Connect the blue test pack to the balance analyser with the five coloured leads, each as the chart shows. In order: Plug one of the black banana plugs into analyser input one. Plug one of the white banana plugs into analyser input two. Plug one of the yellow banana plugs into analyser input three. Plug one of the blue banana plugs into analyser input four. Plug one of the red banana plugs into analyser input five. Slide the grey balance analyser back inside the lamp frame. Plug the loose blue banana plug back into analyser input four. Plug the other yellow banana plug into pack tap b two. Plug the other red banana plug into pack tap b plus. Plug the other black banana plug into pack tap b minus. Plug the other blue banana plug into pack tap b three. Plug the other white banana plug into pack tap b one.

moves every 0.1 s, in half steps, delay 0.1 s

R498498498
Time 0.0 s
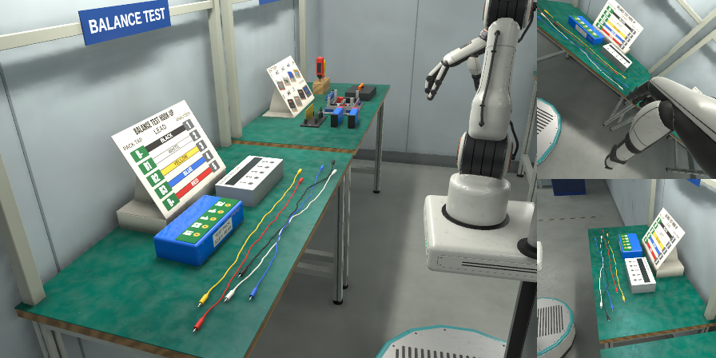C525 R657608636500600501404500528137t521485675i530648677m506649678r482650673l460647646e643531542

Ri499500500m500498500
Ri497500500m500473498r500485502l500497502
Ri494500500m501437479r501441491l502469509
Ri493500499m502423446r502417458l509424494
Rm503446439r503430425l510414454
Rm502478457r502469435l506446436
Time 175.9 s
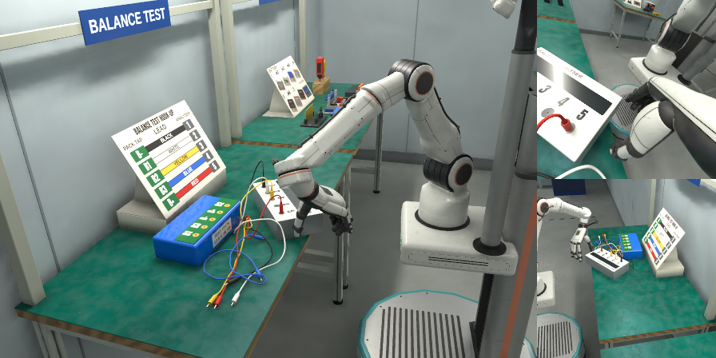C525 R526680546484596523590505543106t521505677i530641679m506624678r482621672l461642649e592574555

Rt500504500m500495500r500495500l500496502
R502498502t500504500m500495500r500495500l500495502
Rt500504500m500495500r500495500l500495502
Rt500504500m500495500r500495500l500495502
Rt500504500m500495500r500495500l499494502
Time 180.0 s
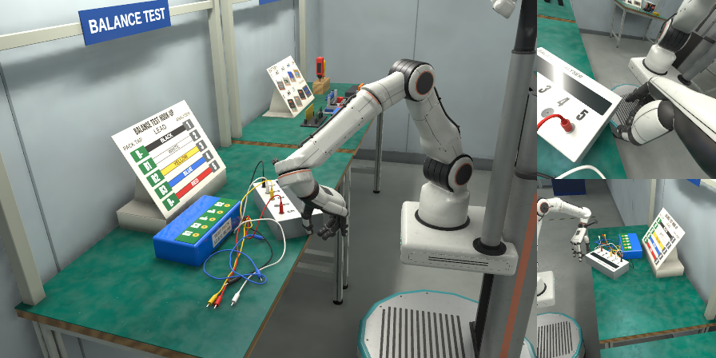C525 R526680546484596523590505543038t522548677i530641679m505573678r483574673l461625656e592574555

Rt500503500
Rt500503500
Rt500503500
Rt500503500
Rt500503500
Rt500503500
Rt499503500
Rt499503500
Rt500503500
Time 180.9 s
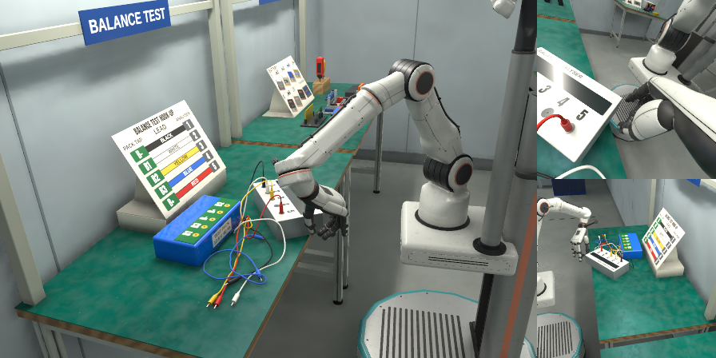C525 R526680546484596523590505543030t521556677i530641679m505573678r483574673l460625656e592574555

Rt500503500l497504499
Ri501501500l496497501
Ri503487503l498488503
Ri504487503l498488503
Ri503487503l499488502
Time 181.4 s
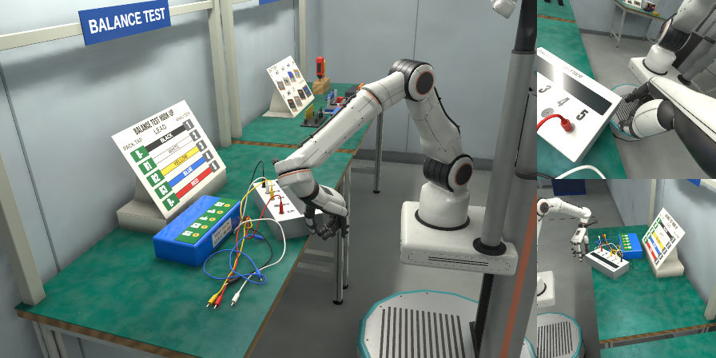C525 R526680546484596523590505543022t521559677i533631682m505573678r483574673l457616658e592574555

Ri501487502l499488502
Ri499487502l500488501
Ri499487501l500488501
Ri499487500l499491500
Ri499487500l500492500
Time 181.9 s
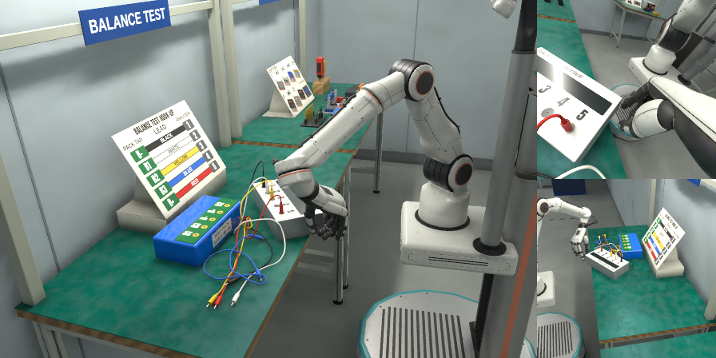C525 R526680546484596523590505543012t521559677i533610684m505573678r483574673l455598660e592574555

Ri499487500
Ri499487499l501496499
Ri499487499
R498498502i499497500l501498499
R488498502l502496499
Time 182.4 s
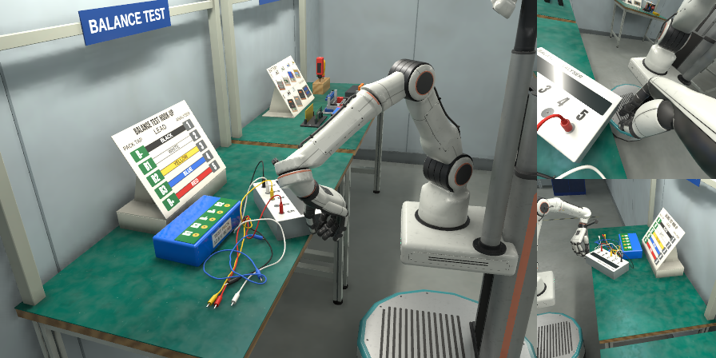C525 R526679546484596523590505543002t521559677i531590683m505573678r483574673l456591659e592574555

R480498503i500501500l502495499
R479498507i500502500l502495499
R482498515l502497499
R491498522500498500500i501505501l501498499
R501498530500496502500i501506501l501498499
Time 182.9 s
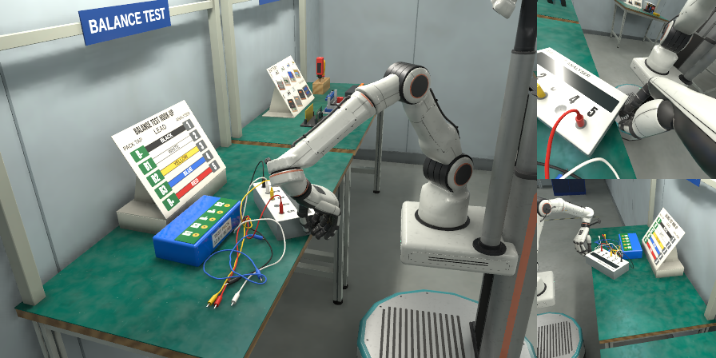C525 R522679548484596523590504543000t521559677i529588682m505573678r483574673l459585657e589576555

R504500538500492502500i503506501l501498499
R507500545502488502500l501497499
R508500551504486501500l501497499
R507500554505486503500l501498499
R505500554505486503500
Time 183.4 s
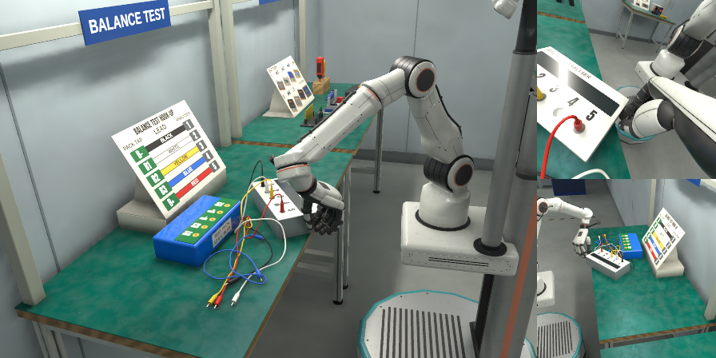C525 R525679554482597519586506550000t521559677i528580681m505573678r483574673l461581655e595572559

R503500554504486501500
R503500554506486501500
R502500552506486501500
R503500554507488503500
R501498555505488503500
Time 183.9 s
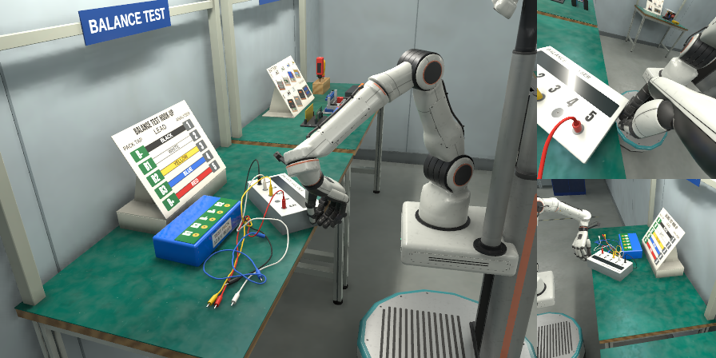C525 R528679563480597517581506559000t521559677i528578680m505573678r483574673l461580655e601569563

R499498555504486501500
R498498553506486501500
R498500549507488503500
R497500545507490503500
R494498535507492503500
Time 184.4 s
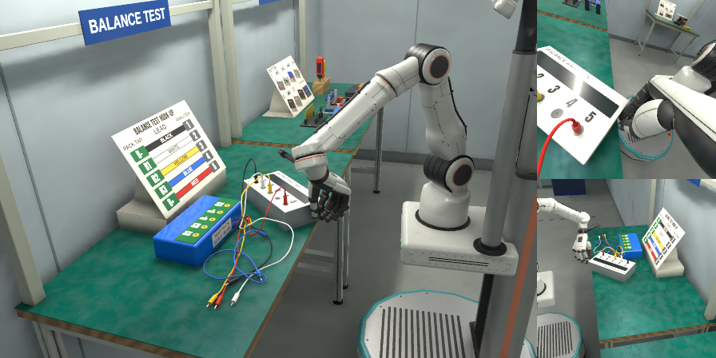C525 R530679571479597515575506566000t521558677i528577680m505573678r483574673l461580655e606566567

hold
hold
hold
hold
R492500528503494504500
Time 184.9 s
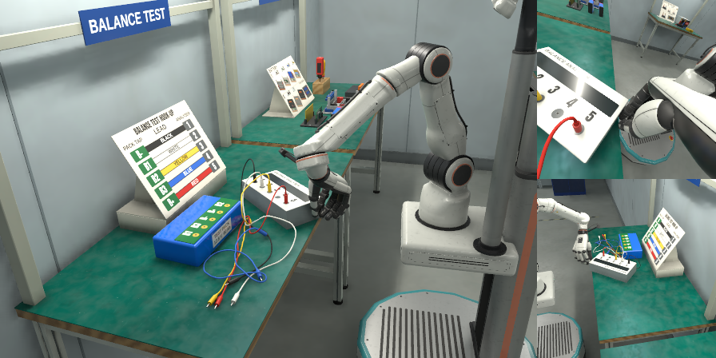C525 R530679572479596516575505566000t521558677i529580680m505573678r483574673l461580655e606566567

R492500540503490504500
R492498548505488503500
R490498550505488503500
R488498553505488503500
R488498551505488503500
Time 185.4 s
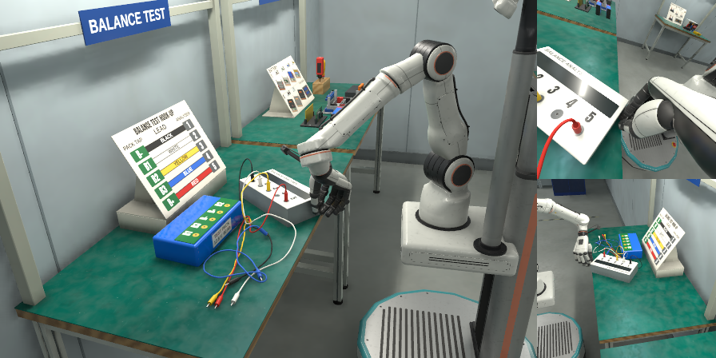C525 R531679579478597513569506572000t521558677i528577680m505573678r483574673l461580655e611564570

R486498551505488503500
R486500553505486503500
R484500551505488503500
R483498545505488503500
R486498527
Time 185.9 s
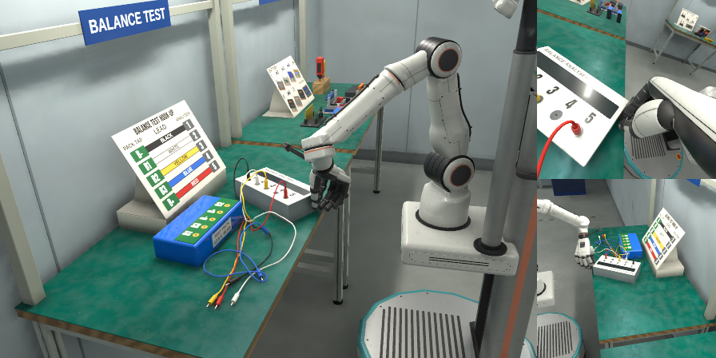C525 R531679588477597511562506578000t521558677i528577680m505573678r483574673l461580655e614563572

R493498505
R500498490i503516503
R505500483
R511500478i502510502
R511500480
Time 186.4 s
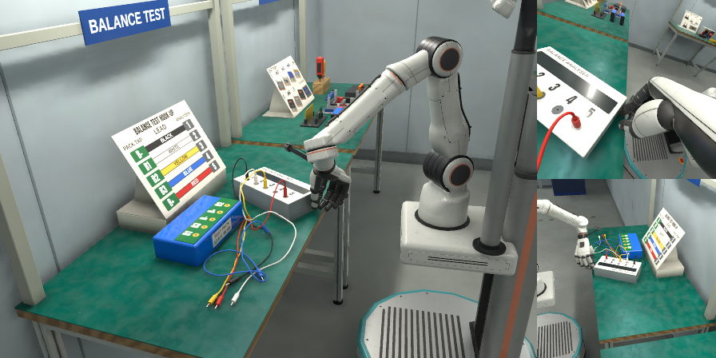C525 R532679585475596513561505579003t521558677i531591683m505573678r483574673l461580655e615563572

R508498487
hold
hold
hold
hold
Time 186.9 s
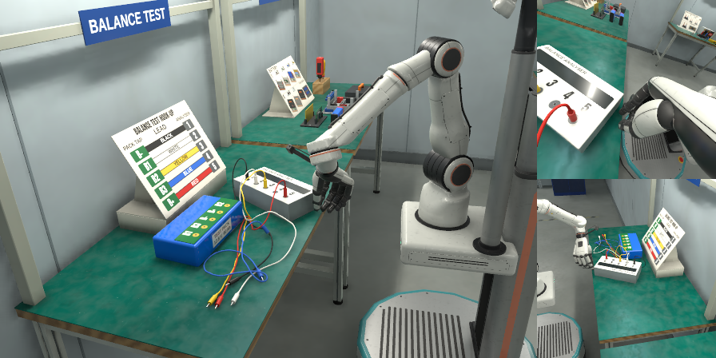C525 R532679583475596513561505579004t521558677i532593683m505573678r483574673l461580655e616563571

hold
R500500500
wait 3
Ri497506500m501506500
Ri497510501
Ri497512501m501506500
Ri499513501m500513505
Ri500510500m500513505
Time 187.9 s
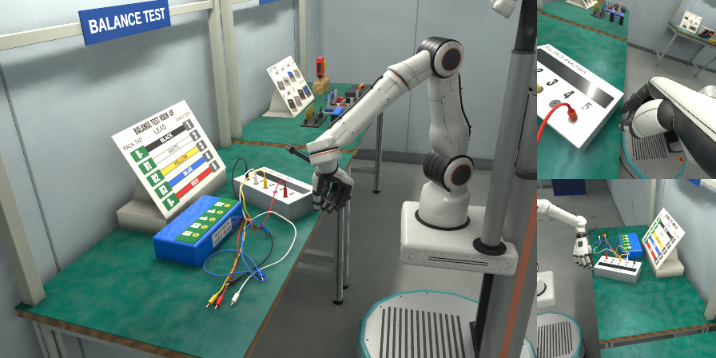C525 R532679583475596513561505579013t521559677i529605684m507580678r483574673l461580655e616563571

Ri500508500m500513505
Ri500511499m500512503
Rm500511502
Rm500510501
Rm500510501
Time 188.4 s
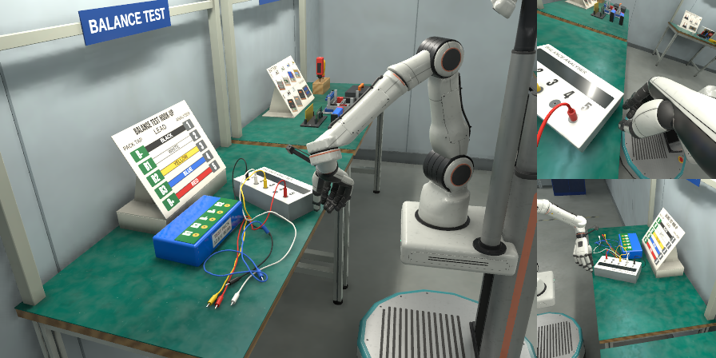C525 R532679583475596513561505579029t521558677i529615683m506601685r483574673l461580655e616563571

Rm500510501
Rm500510500
R500498498m500509500
R495496483500498500500m500509500
R486496464500494500500m500510500
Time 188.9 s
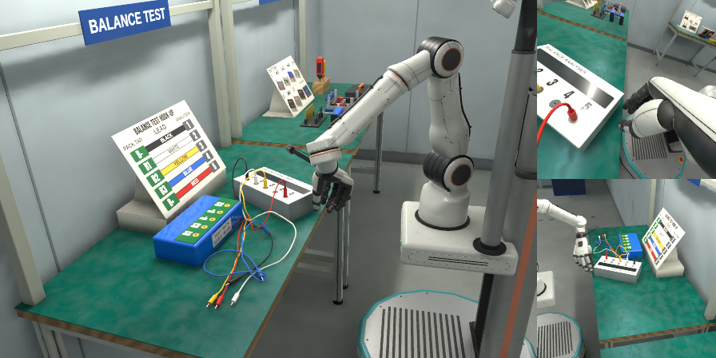C525 R532679582475596513561505579036t521559677i529615683m506617686r483574673l461580655e615563571

R476496453500494498500m500509499
R467496449500492498500m500508499
R462496451500492498500m500509499
R458498454498492498500m500509499
R453500457498492498500m500509498
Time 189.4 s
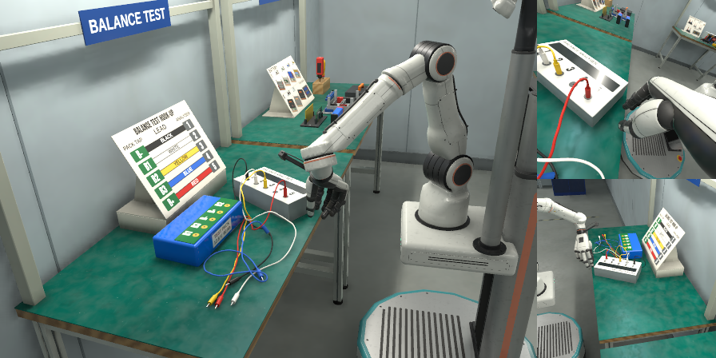C525 R524678569476596512556504583044t521558677i529615683m506631685r483574673l461580655e606566565

R453500457498492500500m500508498
R453500459498492500500m500508498
R451498461498490500500m500509498
R449498462498490500500m500509498
R449498462498492500500m500509497
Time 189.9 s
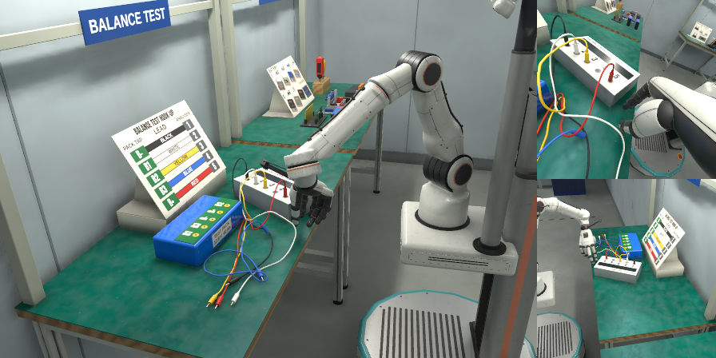C525 R510678557477597509549503587051t521559677i529615683m506645682r483574673l461580655e596572558

R448500466498494500500m500509497
R444500468m500508497
R442502479500496502500m500507498
R444502495
R451502520m500502499
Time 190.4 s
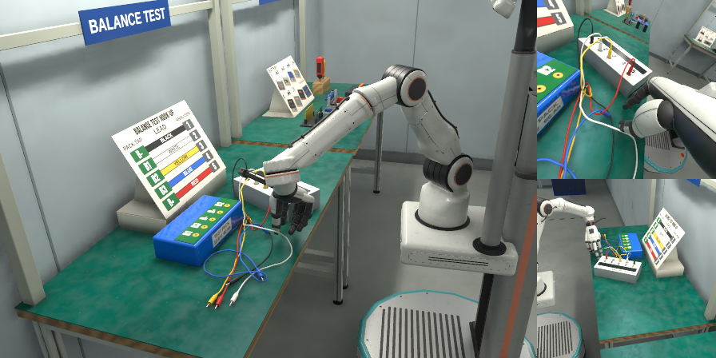C525 R495679549478597509546502589057t521559677i529615683m506658678r483574673l461580655e584580553

R462502539498500502500
R474500541
R483500533
R493498519
R499498508
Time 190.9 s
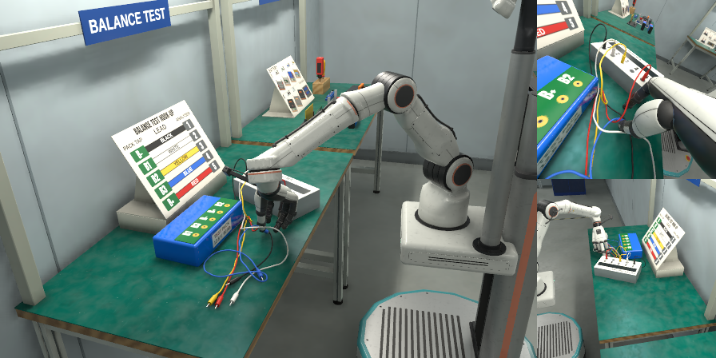C525 R486680557477597508546503589058t521558677i529615683m506659677r483574673l461580655e580582555

hold
Rm499501500
Rm499502500
Rm499503499
R504498501
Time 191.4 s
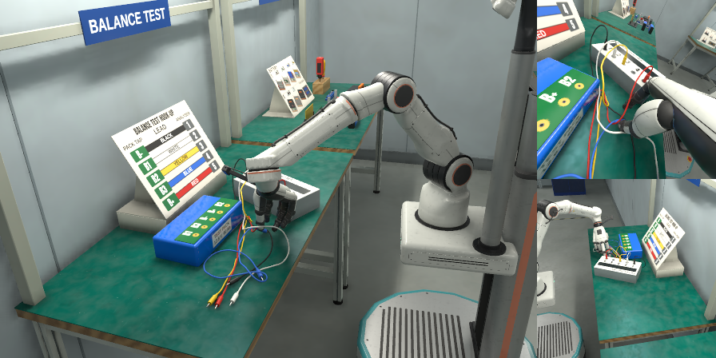C525 R486680557477597508545503589057t521558677i529615683m505659677r483574673l461580655e580582555

Rm500503498
Rm500504498
hold
Rm500505499
Rm499506499
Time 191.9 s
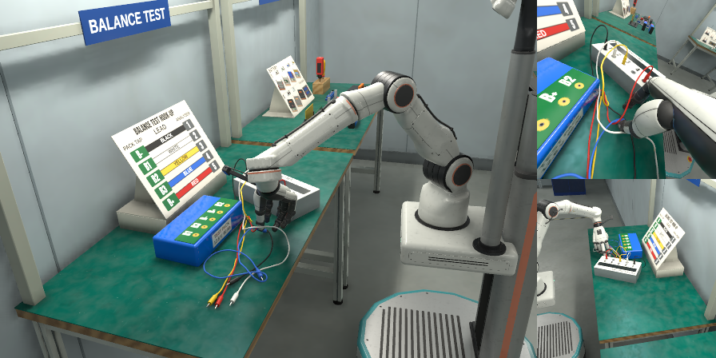C525 R486680557477597508545503589057t521558677i529615683m506659677r483574673l461580655e581582556

hold
hold
hold
Rm499503499
Rm499502498
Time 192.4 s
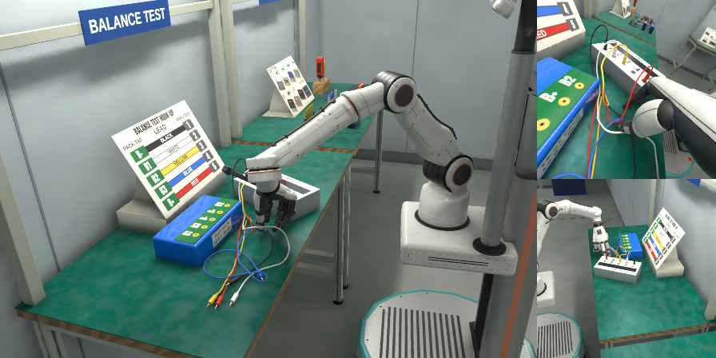C525 R486680557477597508545503589058t521558677i529615683m506660677r483574673l461580655e581582556

hold
R509498505500500500500m499502498
R522496511500498500500
R535498517500496500500m498505499
R544500523500494500500m496511498
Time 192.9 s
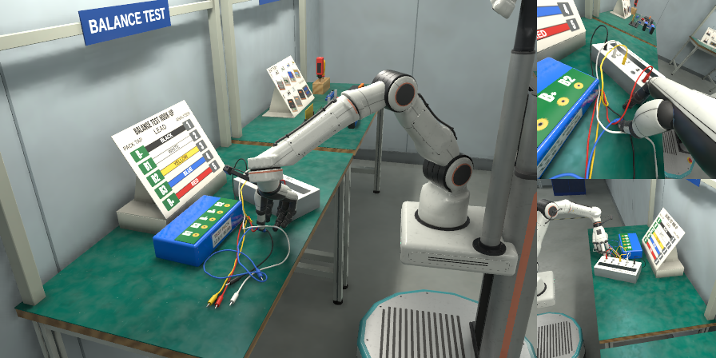C525 R488679557477597508543503590053t521558677i529615683m508651678r483574673l461580655e583579556

R551502526498494500500m493513497
R555502530496496501500m493513497
R545504525496500501500m493514498
Rm493513498
Rm493513498
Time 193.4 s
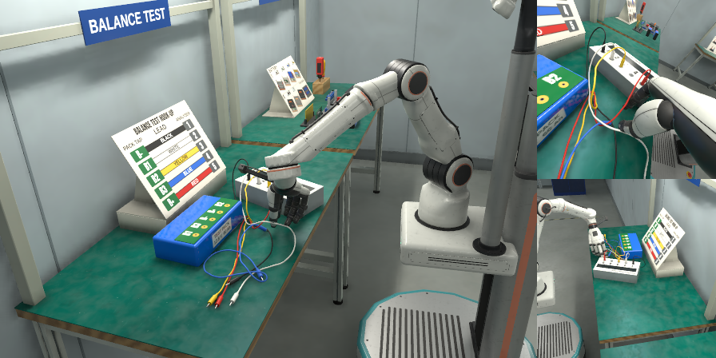C525 R496679560478597508536501593050t521559677i529615683m507644682r483574673l461581655e590574559

Rm493512497
Rm494510497
R509504509m496508497
R502498502500500500500m498506497
Rm500506497
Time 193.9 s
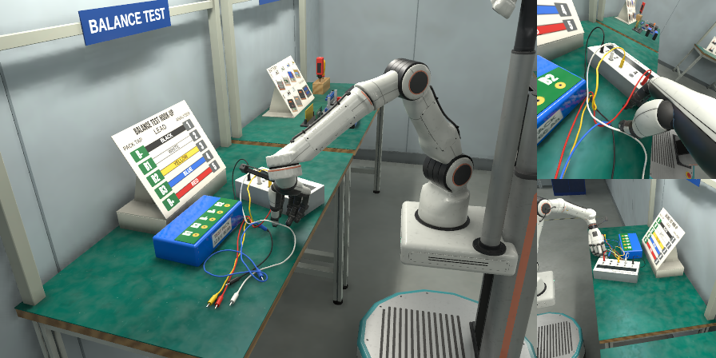C525 R497679561478597508537500593050t521559677i529615683m504645682r483574673l461581655e590575559

Rm502507497
Rm505509497
Rm507511497
R505496505m507513497
R514496512500496500500m505513497
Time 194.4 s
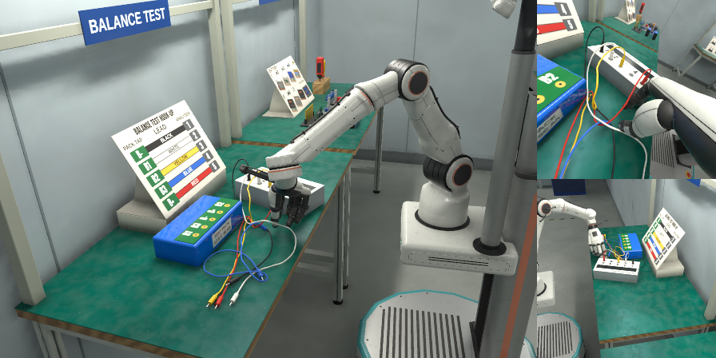C525 R497679561478597508537501593052t521559677i529615683m508648680r483574673l461581655e590575559

R528496520500492500500m500513497
R537496528500490500500m495514497
R542498534498490500500m493514498
R546500535498490500500m493514498
R550502534498492500500m493514498
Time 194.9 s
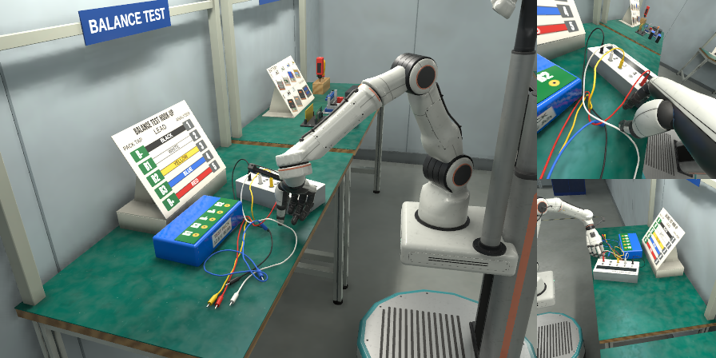C525 R503678563477597507530500596047t521559677i529615683m509638683r483574673l461581655e598570562

R550504534498492500500m493513498
R551506538496492501500m493513498
R551506538496492501500m493513499
R551508540494494501500m494513499
R551508542494496501500m494513499
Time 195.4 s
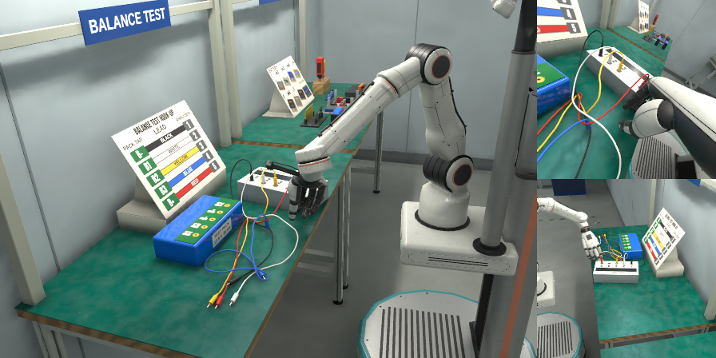C525 R512678569477597506518498598040t521559677i529615683m508624686r483574673l461581655e609565567

R554510544494496501500m494512500
R554512544492496501500m494513500
R552512546492496501500m495513501
R552514548492496501500m495513501
R552514548490498502500m495513502
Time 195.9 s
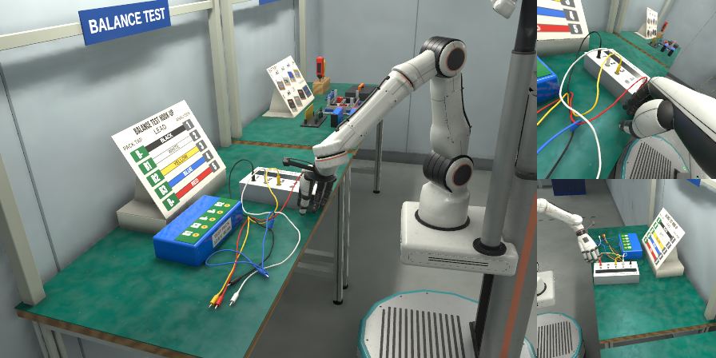C525 R520677575477597505506496600029t521559677i529615683m508602685r483574673l461581655e621562572

R550516549490498502500m496513502
R549516551490496500500m496513503
R547516551490496500500m496513503
R542518546490498502500m497512503
R532518535m497512503
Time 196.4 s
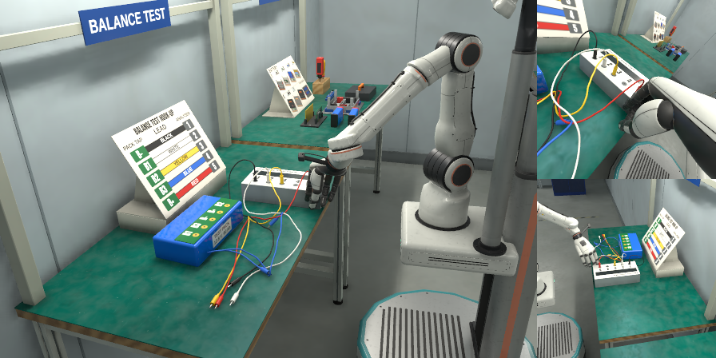C525 R528676583477597502497497600018t521559677i529615684m508580682r483574673l461581655e633561577

Rm497511503
Ri501506500m497511503
hold
R512518512492504501500
Ri501507499
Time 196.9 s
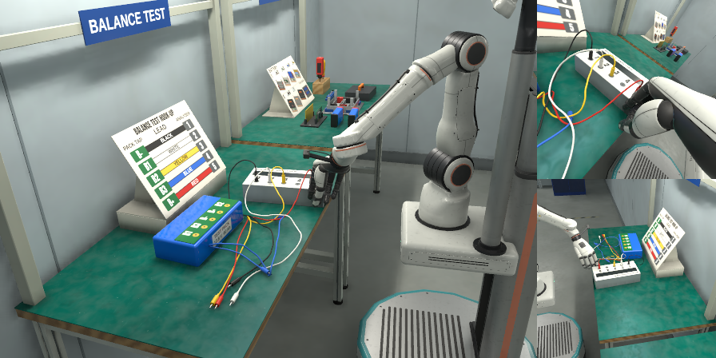C525 R530676585477597502497497600016t521559677i529614684m507578681r483574673l461581655e634561577

Ri501510499
Ri501513499
Ri500513499m498511503
Ri500513499m498511503
Ri500513499
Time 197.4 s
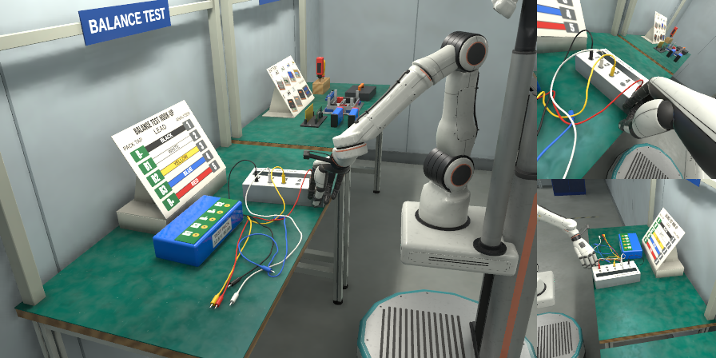C525 R530676585477597502496497600017t521559677i529615683m507579681r483574673l461581655e634561577

hold
R512516512t500501500i501526495m499494497l500496500
R509514505
R508508499
R503500491i499523495
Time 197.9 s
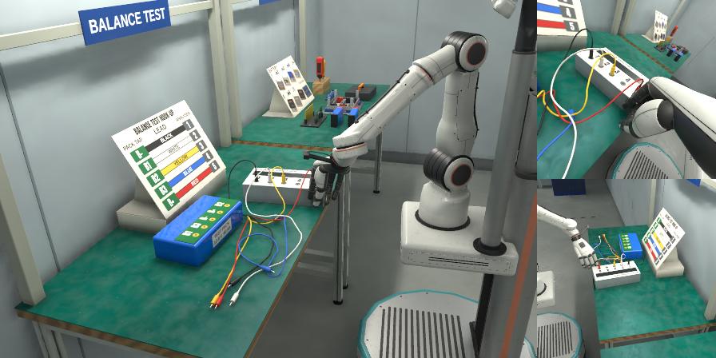C525 R530677584477597501497498600017t521560677i531620683m506575679r483574673l461577655e634561577

R502496486494508501500i499521495
R504494485496518501500i499518495
R504494489498528502500t500505498i499515496m500498499r500530500l499526501
R505496495498534502500t501514494i499508498m500495497l500531500
R504498499498536502500t503524490i499501500m501493496r500524499
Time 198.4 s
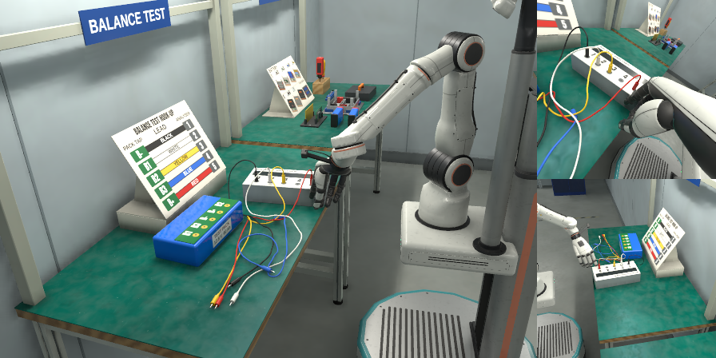C525 R530676580475597502511501599020t521562676i531632681m505573678r482590673l459591657e629561575

R505502503498538500500t503523490i498499500m501493496
R505504503500540500500t500508497i499504499m501496498r500502500
R503504504500542502500t498492504i499510498m500501501
R501504506500544502500t497482507i500516496m500504502
R503506508498546502500t497482507i500517496
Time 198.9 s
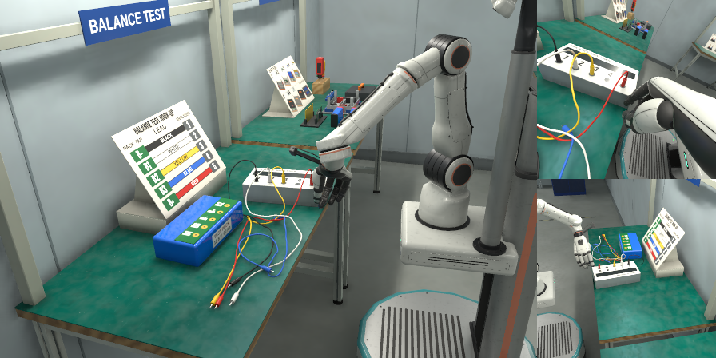C525 R530676581476596510545502589000t525578670i530627682m506568675r482605673l461607655e618563571

R504506510498546502500i499518496
R504506512498548502500
R504506514500548500500
R505506515500548500500
R494504513499544504500t498497501
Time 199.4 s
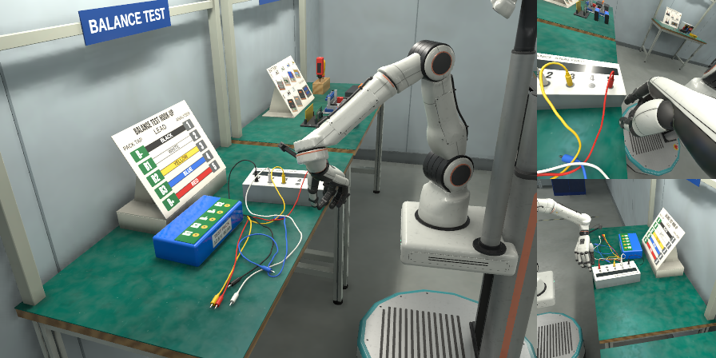C525 R530678583481596520578503563020t524566675i530643679m506571676r482605673l461608655e605566569

R494504511499542504500t497493502m499503502r500499500l500499500
R492504511498542502500t497495502i500496500r500495500l500495500
R492504513498540502500t498496501r500495500
R492504515500536502500i500496500r500495500l500495500
R492502515500534502500i500497500r500495500l500495500
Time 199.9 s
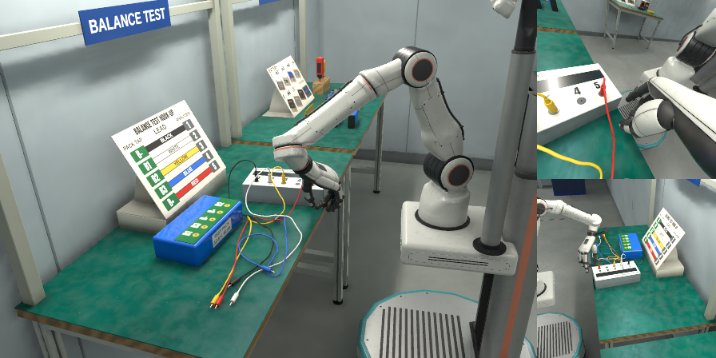C525 R528679586487596526596505528026t522560677i530640678m505573678r482600673l461603655e595570571

R490504516498532502500i500496500r500495500l500495500
R490504516499530504500r500495500l500495500
R494502513500524502500i500497499r500495500l500495500
R497500509t500501500i500497499m500499499r500495500l500495500
Rt500502500i500496500m500496500r500495500l500494500
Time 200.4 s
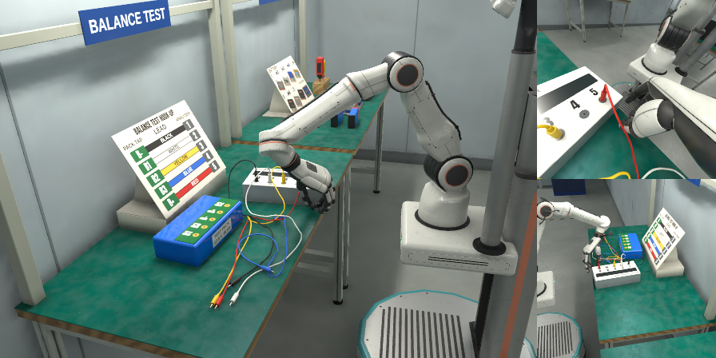C525 R526680590494596528600506501023t522560676i529634678m505573678r482592673l460595655e589573573

R502498502500500502500t500497500i500494500r500495500l500494500
Ri500494500r500495500l501494500
Ri500495500r500495500l501494500
Rt500498500i500494500r500495500l500494500
Rt500498500i500494500r500495500l500495500
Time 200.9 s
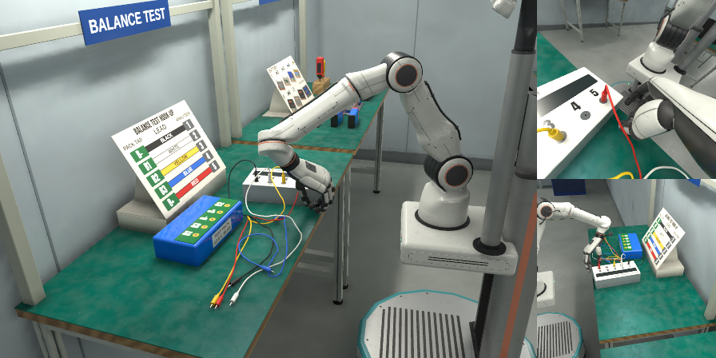C525 R526680590493596528600507501020t522557676i529627678m505570678r482584673l461586655e590573573

Rt500498500i500495500r500495500l500495500
Rt500498500i500494500r500495500l500494500
Rt500498500i500495500r500495500l500494500
Ri500495500r500495500l500494500
Rt500498500i500495500r500495500l500495500
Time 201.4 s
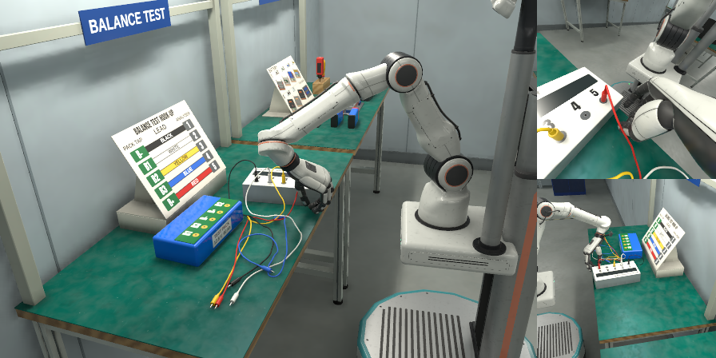C525 R526680590493596528600507501018t522555676i529617678m505569678r482576673l461576655e590573573

Ri501495500r500495500
Ri501495500r500496500
Rt500499500i500495500
Ri500495500
Ri500495500
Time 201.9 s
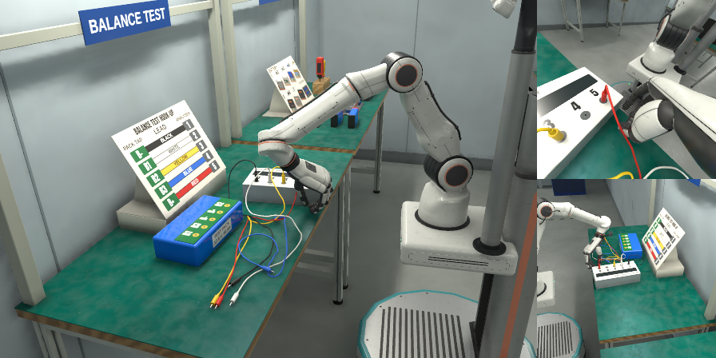C525 R526680590493596528600507501015t522553676i530609678m505569678r482570673l461572655e590573573

Rt500499500i500495500
Ri500495500
Ri500496500
Ri500496500
Ri500496500
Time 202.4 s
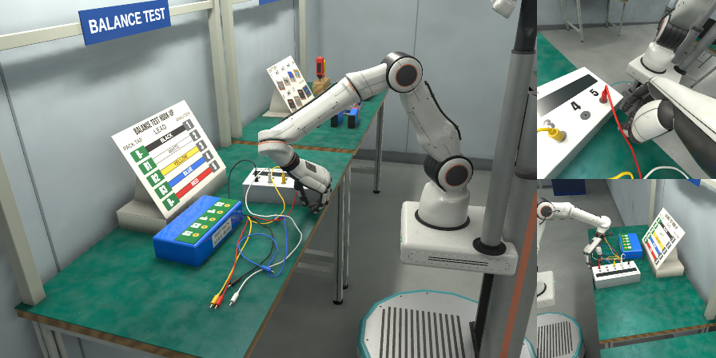C525 R526680590493596528600507501013t522552676i530602678m505569678r482570673l461572655e590573573

Ri500496500
Ri500496500
Ri500496500
Ri500496500
Ri500496500
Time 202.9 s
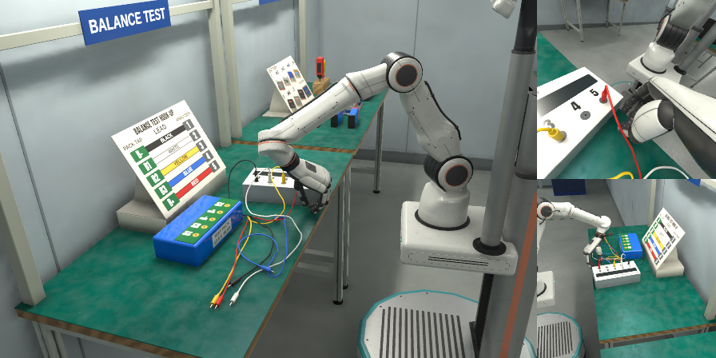C525 R526680590493596528600507501009t522552676i530595678m505569678r482570673l461572655e590573573

Ri500496500
Ri500496500
Ri500496500
Ri500496500
R500498500i500496500
